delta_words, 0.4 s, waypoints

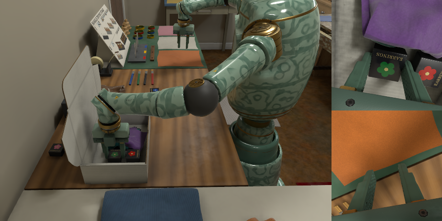R 98 535 1429, 0 100 1, 98 0 -22, 35. L -177 624 638, 0 100 0, 100 0 1, 44. Base. Camera 648, 0 57 82, 100 0 0

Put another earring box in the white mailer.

R right 0 L down 1 tipnear 1 open 7 B500500500
